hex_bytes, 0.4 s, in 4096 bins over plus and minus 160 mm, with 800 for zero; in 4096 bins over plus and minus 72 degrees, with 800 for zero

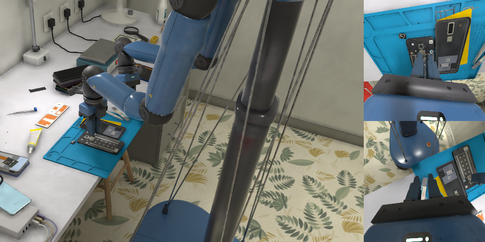R -80 915 1324, 22 88 -42, -52 -26 -81, 22. L -201 941 1179, 0 100 0, 56 0 83, 12. Base. Camera 989, 8 59 80, 99 -13 0

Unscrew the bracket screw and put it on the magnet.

800800800800800800C48800800800800800800FEA800800800
